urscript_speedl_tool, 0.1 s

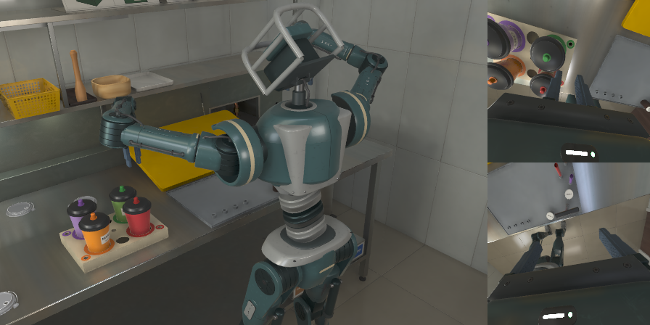R 208 467 1689, 0 100 0, 81 0 58, 110. L -404 657 1406, 1 100 1, 76 -1 65, 26. Base. Camera 902, -1 43 90, 100 2 0

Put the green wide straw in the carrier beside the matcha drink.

speedl(in_tool([0.000, 0.000, 0.000, 0.00, 0.00, 0.00]), a=5) # right
rq_move(0) # right
speedl(in_tool([0.000, 0.000, 0.000, 0.00, 0.00, 0.00]), a=5) # left
rq_move(195) # left
set_base([0.044, -0.073, -0.39])
